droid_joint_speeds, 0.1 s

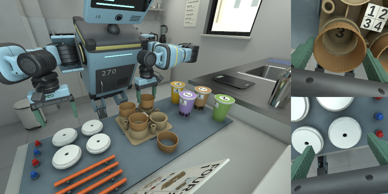R joints 136 79 -100 129 -84 93 -127, 379 -356 139, 0 0 -100, -5 -100 0, 94. L joints 119 21 -88 116 -90 92 -88, 396 34 110, 1 1 -100, -5 -100 -1, 81. Torso joints 377. Base. Camera 883 -322 446, -71 51 -48, 58 82 1

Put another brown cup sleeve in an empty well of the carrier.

[0.00, -0.01, 0.00, 0.00, 0.00, 0.00, 0.00, 0.14, -0.04, -0.01, -0.04, 0.00, -0.06, -0.03, 0.01, 0.31, 0.000, 0.000, 0.000, 0.00]
